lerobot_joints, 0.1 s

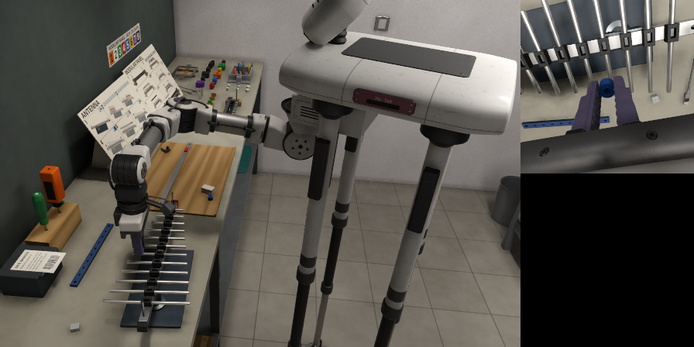R joints -23 100 -86 90 100 -94 84, 434 514 179, -1 0 -100, -51 86 0, 17. Torso joints 678. Base. Camera -182 1115 917, 38 -76 -53, -88 -47 4
{"j1.pos": -23.4, "j2.pos": 99.7, "j3.pos": -86.0, "j4.pos": 90.2, "j5.pos": 100.1, "j6.pos": -93.8, "j7.pos": 83.6, "grip.pos": 15, "t1.pos": 678.0, "forward.pos": 0.0, "left.pos": 0.0, "turn_left.pos": 0.0}

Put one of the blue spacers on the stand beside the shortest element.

{"j1.pos": -32.2, "j2.pos": 100.4, "j3.pos": -86.8, "j4.pos": 82.9, "j5.pos": 99.8, "j6.pos": -94.2, "j7.pos": 86.1, "grip.pos": 0, "t1.pos": 677.9, "forward.pos": 0.2, "left.pos": 0.1, "turn_left.pos": 0.0}
